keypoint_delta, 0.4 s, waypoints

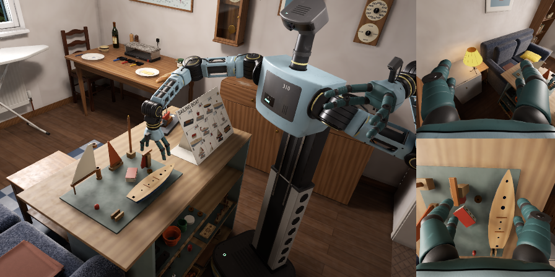R -177 782 1089, 4 100 6, 88 0 -47, 107, tips 19 -62 131, 19 61 131, -19 62 131, -19 -61 132. L 349 279 590, -87 33 -38, -41 -2 91, 112, tips 19 66 131, 19 -66 131, -19 -66 131, -19 66 131. Base. Camera 924, 5 54 84, 100 -8 0

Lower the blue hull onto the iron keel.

R509537400490500491494501479t500500500i500500500m500500500r500500500 L501501499499499500499499500 B500500500
